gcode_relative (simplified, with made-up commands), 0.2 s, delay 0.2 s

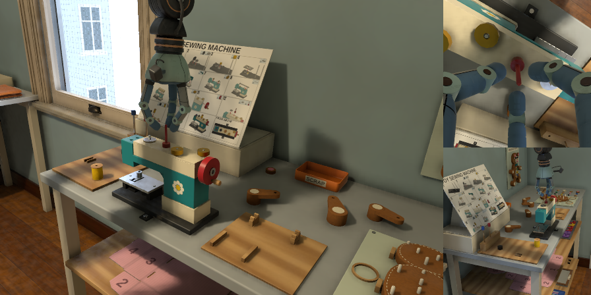R 426 -199 204, -8 -2 -100, 1 100 -2, 26, tips 0 -21 147, 19 10 146, -19 11 146. Base. Camera -86 -706 435, 76 53 -37, 59 -81 5

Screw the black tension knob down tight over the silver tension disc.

G91 G1 X3.8 Y8.6 Z18.2 A0.0 B0.0 C3.5 S35.6
M100 (thumb) 0.0 -5.2 0.3
M100 (index) 3.0 2.3 -0.1
M100 (middle) -4.1 2.2 0.0
